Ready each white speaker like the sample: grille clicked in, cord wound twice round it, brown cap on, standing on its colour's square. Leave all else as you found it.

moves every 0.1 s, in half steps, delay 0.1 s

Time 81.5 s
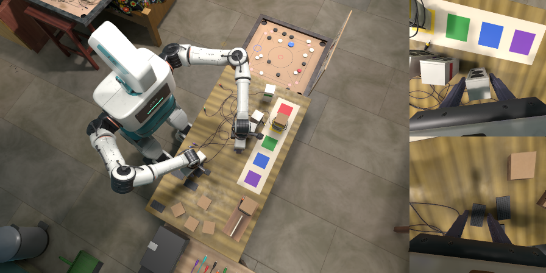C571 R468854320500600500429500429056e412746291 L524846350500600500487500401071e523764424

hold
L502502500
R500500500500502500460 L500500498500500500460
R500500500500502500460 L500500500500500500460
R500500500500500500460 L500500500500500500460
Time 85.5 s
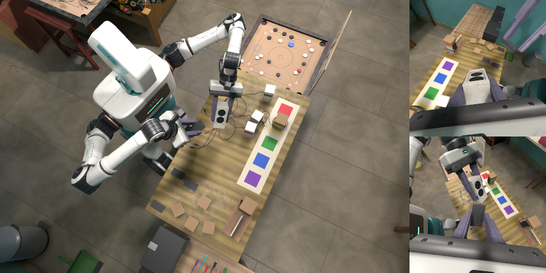C571 R477759345543583535550510414037e387731288 L499778359479579443402479507049e520758465

R517440535501472486500 L482456507484532495500
R532450548501472486500 L482458507486534495500
R542460557501474486500 L484458507486534495500
R544478555501478488500 L483458509483532493500
R537492545501484492500 L483458509483532493500
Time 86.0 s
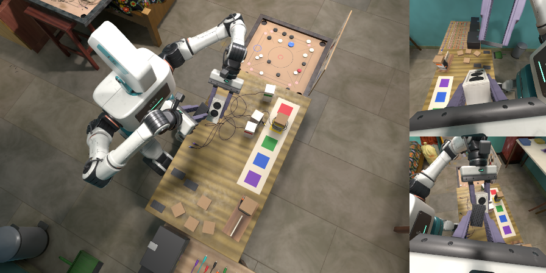C571 R484743356543577547572503430037e398729294 L494767361464572440409488540049e520758465

R522500530502492494500 L483460509486530495500
R511504513 L486464505488526497500
R502504504 L490474505490518497500
R500502500 L494486502494512498500
L496494502
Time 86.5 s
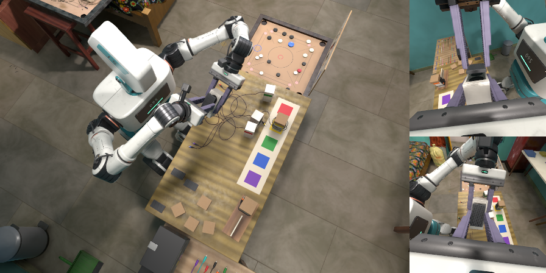C571 R490743363542575551577500436037e404729297 L490757363453566442422499562049e521758462

L498498500
hold
R500500500 L500498500
hold
hold
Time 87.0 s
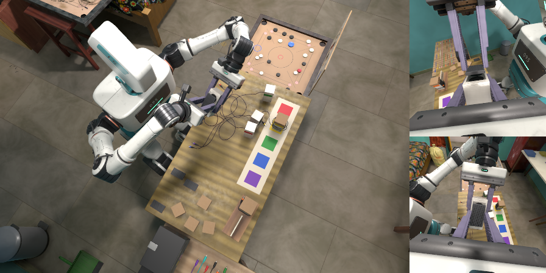C571 R490743363542575550577500436037e404729297 L490756363451566442423499564049e521758461

R504502506506500496500e493502492
R509504511512502493500
R507506510 L500500500500500498500
R504506506504500498500
R500506502
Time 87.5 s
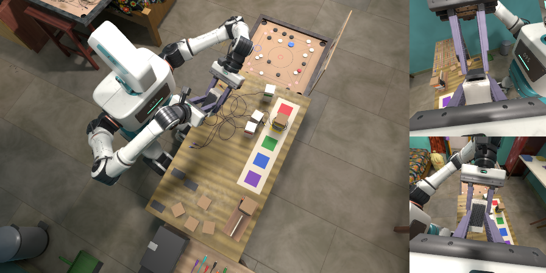C571 R491744364545571554576501435037e403731295 L490756363452566442423500564049e521758461

R498506496498500500500
R498506496492500507500
R500506500489500511500
R502506504491500509500
R504508506
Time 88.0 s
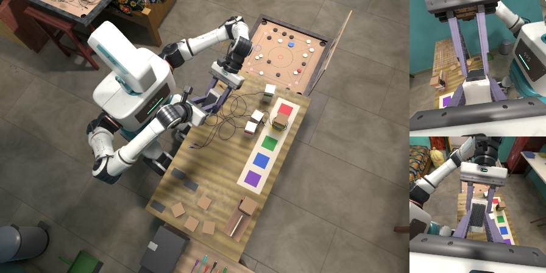C571 R491745365542575551576501435037e405729297 L490756363452566443423500564049e521758461

R507512508
R509518511
R511522515
R513526519
R511526519
